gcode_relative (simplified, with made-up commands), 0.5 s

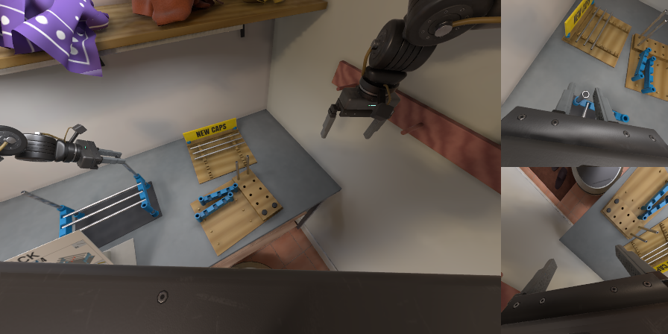R 495 -254 440, 0 0 -100, 0 100 0, 110. L 547 534 238, 44 -48 -76, -74 -68 1, 34. Base. Head 1 54. Camera 144 3 774, 57 1 -82, 2 -100 0

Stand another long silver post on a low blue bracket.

T2 G91 G1 X7.3 Y-89.5 Z16.7 A1.7 B1.0 C-0.1 S37.5
